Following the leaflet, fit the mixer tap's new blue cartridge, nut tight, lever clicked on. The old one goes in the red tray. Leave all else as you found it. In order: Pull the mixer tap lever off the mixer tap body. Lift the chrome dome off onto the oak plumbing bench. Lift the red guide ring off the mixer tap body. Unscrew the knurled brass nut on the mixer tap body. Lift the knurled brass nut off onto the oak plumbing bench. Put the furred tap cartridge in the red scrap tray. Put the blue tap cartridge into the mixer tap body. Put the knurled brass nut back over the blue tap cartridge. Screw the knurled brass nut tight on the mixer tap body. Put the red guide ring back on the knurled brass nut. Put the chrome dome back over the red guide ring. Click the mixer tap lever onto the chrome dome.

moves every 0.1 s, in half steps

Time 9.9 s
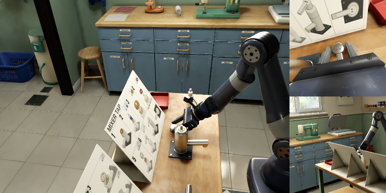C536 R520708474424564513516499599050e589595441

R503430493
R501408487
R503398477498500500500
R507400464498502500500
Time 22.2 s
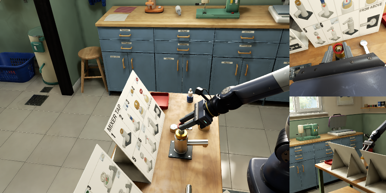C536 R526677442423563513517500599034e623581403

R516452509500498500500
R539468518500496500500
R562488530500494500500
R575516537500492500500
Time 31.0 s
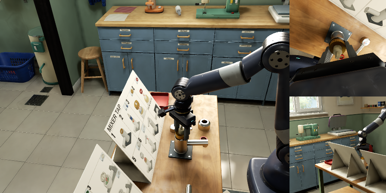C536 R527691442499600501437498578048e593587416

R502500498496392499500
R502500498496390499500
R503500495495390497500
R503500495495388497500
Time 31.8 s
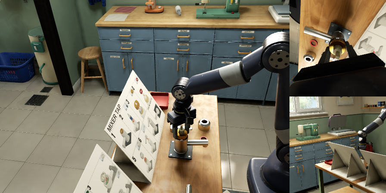C536 R526691442498600501414499449048e593587416

hold
R507500496497500497500
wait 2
R507500496497458497500
R507500496497412497500
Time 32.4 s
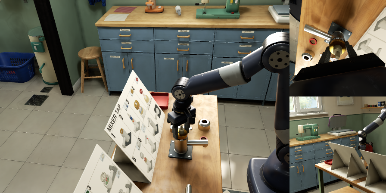C536 R526691442498600501422499437048e593587416

R507500496497398497500
R507500496497396497500
R507500496497394497500
R508500498497394497500
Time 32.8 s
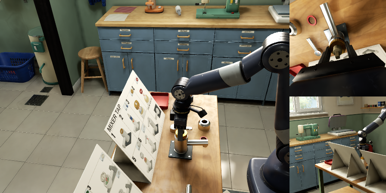C536 R526691442498600501489500401048e593587416

R508500498499394496500
R508500498499396496500
R508500500499394496500
R508500500499394496500
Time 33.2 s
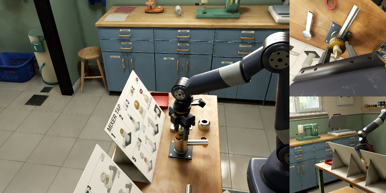C536 R526691442498600500554501416048e593587416

R508500500499394496500
R507500503499394496500
R507502503499396496500
R507502503499396496500
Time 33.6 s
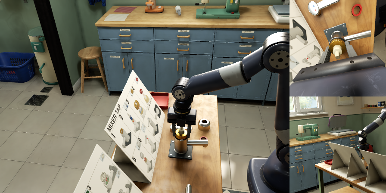C536 R526691441498600500599502489048e593587416

R505502503499392496500
R505502503499394496500
R505502503500396498500
R503502503500402498500
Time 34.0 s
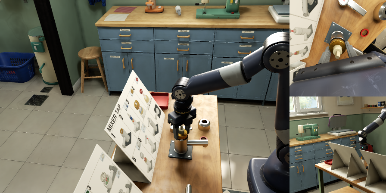C536 R527691441499600500577501564048e593587416

R502502502500438498500
R502502502
hold
R502502502500500498500
hold
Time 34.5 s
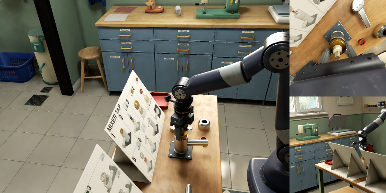C536 R527691442499600500556501583048e593587416

hold
R502502502500502498510
R502502502500502498508
hold
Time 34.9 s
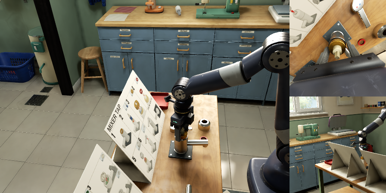C536 R527691442499600500556500583056e593587416

hold
R500498500
R498494502
R498492502500508500500
R498494502500546500500
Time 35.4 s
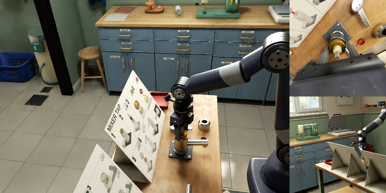C536 R526690442500600500558500581056e593587416

R500498502502588500500
R502500502502606500500
R502500500502608500500
R500498500502612500500
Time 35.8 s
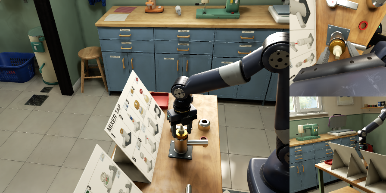C536 R526690442500600500595500532056e593587416

R500498500502610500500
R502500500502612500500
R502500500500610500500
R500500500500608500500
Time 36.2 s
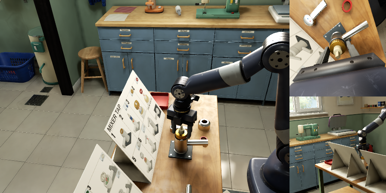C536 R526690442500600500581500442056e593587416

R500498500502610500500
R500500500502610500500
R502500500502610500500
R502500502502612500500
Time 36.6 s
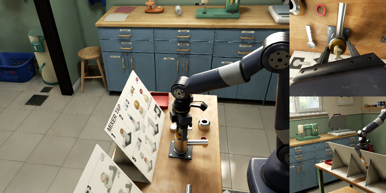C536 R526690442500600500512500401056e593587416

R500498500500610500500
R500498500500610500500
R502500500502610500500
R502500500502612500500
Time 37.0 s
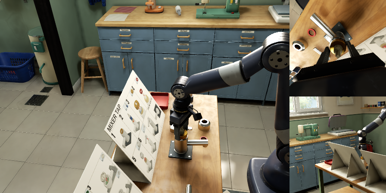C536 R526690442500600500434500425056e593587416

R500500500502610500500
R500498502502612500500
R502498500502612500500
R502498500500610500500
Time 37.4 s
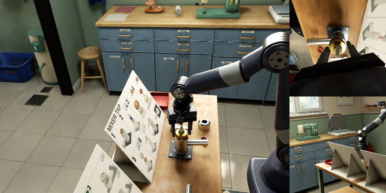C536 R526690442500600500400500498056e593587416

R500500500500610500500
R500500502502610500500
R502500500502612500500
R502500500502610500500
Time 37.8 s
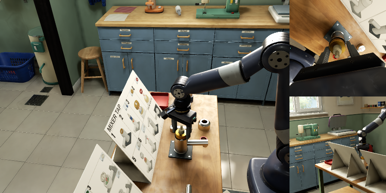C536 R526690442500600500431500572056e593587416

R500500500502612500500
R500498500502610500500
R502498500502602500500
R502500500502564500500
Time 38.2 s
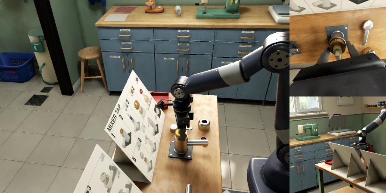C536 R526690442500600500505500600056e593587416

R500500500500524500500
hold
R500498502500500500460
R502500502500498500460
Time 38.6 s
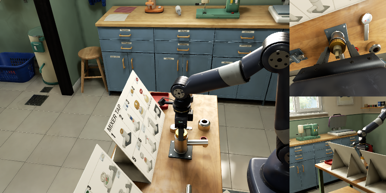C536 R526690442500600500516500599054e593587416

R502500500500498500460
R502500502500500500490
R502500502500492500490
R502500502500454500490
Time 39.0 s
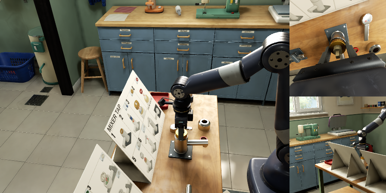C536 R526690442500600500514500599049e593587416

R502500502500412500500
R502500502498394500500
R502500502498390500500
R502500502498388500500
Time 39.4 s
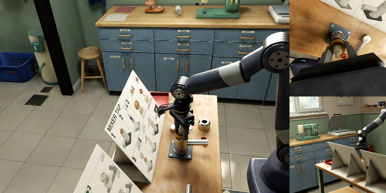C536 R526690442500600501445499584049e593587416

R502500502496386501500
R502500502496386501500
R502500502498386498500
R502500502498388498500
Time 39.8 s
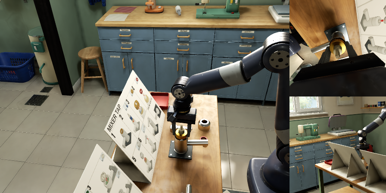C536 R526690442499600500403499524049e593587416

R502500502498390498500
R502500502498390498500
R502500502498388498500
R502500502498388498500
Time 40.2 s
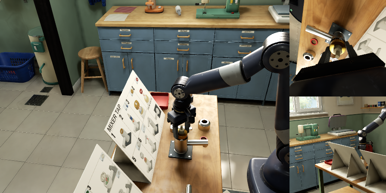C536 R526690442499600500417500445049e593587416

R502502502498388500500
R502502502498388500500
R502502502498388500500
R502502502496388499500
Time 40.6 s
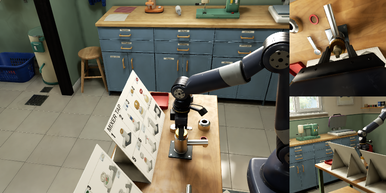C536 R526690442499600501496501400049e593587416

R502502502496388499500
R502502502496388499500
R502502502496388499500
R502502502496390499500
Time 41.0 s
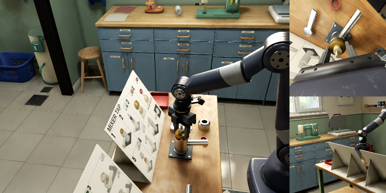C536 R526690442499600501563502423049e594586416

R502502502495388497500
R502502502497388497500
R502502502497386497500
R502502502497386497500
